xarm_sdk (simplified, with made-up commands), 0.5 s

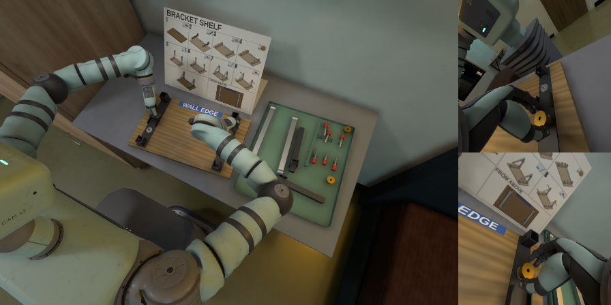R 533 -95 50, -1 -1 -100, 94 -33 0, 32, tips 13 17 104, 21 62 106, 5 61 105. L 494 220 49, 0 1 -100, 79 62 1, 32, tips 12 -17 105, 20 -62 106, 5 -62 105. Base. Camera 194 -315 833, 31 22 -92, 45 -89 -5
right.set_servo_cartesian([532.9, -94.7, 50.2, -179.8, 0.5, 70.9])
right.set_gripper_position(337)
right.move_thumb(12.5, 16.9, 104.2)
right.move_index(20.7, 61.9, 105.7)
right.move_middle(4.7, 61.0, 104.9)
left.set_servo_cartesian([493.6, 220.2, 48.9, 179.6, -0.4, 128.3])
left.set_gripper_position(342)
left.move_thumb(11.7, -16.8, 104.6)
left.move_index(20.2, -61.7, 105.6)
left.move_middle(5.3, -61.8, 105.4)
base.move(0.0, 0.0, 0.0)

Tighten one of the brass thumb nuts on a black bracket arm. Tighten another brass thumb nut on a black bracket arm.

right.set_servo_cartesian([531.8, -95.3, 49.6, -179.3, 0.3, 129.6])
right.set_gripper_position(347)
right.move_thumb(12.9, 16.3, 104.2)
right.move_index(20.6, 62.2, 105.7)
right.move_middle(5.7, 62.0, 104.9)
left.set_servo_cartesian([493.4, 220.0, 49.0, 179.7, -0.1, 184.6])
left.set_gripper_position(346)
left.move_thumb(12.8, -16.5, 104.6)
left.move_index(20.1, -62.3, 105.6)
left.move_middle(5.6, -61.6, 105.4)
base.move(0.0, 0.1, 0.0)
